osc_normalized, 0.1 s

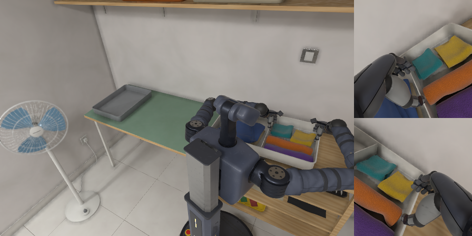R 666 -177 929, 2 21 -98, 91 41 11, 64, tips 15 7 124, 21 86 125, 4 86 125, -12 87 121, -28 89 109. L 591 56 927, 14 -16 -98, -97 -20 -11, 64, tips 15 -7 125, 21 -86 126, 4 -86 126, -13 -87 122, -27 -88 109. Base. Camera -549 -437 1880, 49 63 -60, 75 -66 -9

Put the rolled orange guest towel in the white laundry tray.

[-0.004, -0.051, 0.037, 0.012, -0.013, 0.007, -0.34, 0.000, 0.000, 0.000, 0.000, 0.000, 0.000, 0.000, 0.000, 0.000, 0.000, 0.000, 0.000, 0.000, 0.000, 0.000, -0.034, 0.044, 0.035, 0.002, -0.022, 0.000, -0.33, 0.000, 0.000, 0.000, 0.000, 0.000, 0.000, 0.000, 0.000, 0.000, 0.000, 0.000, 0.000, 0.000, 0.000, 0.000, 0.000, 0.000, 0.000]
